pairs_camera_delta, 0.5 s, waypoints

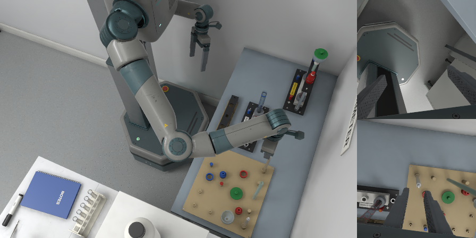R 357 130 1389, 11 47 88, -43 82 -38, 32. L 96 -293 1787, -8 74 67, 36 65 -67, 128. Base. Camera 2309, -6 -45 -89

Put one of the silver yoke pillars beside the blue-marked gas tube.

R: position x=+12 y=+10 z=-2 rotation rx=+1.5 ry=-2.8 rz=+0.1 | L: position x=-1 y=+0 z=+0 rotation rx=+0.1 ry=+0.1 rz=+0.0 | base forward=+0 left=+0 turn_left=+0.0
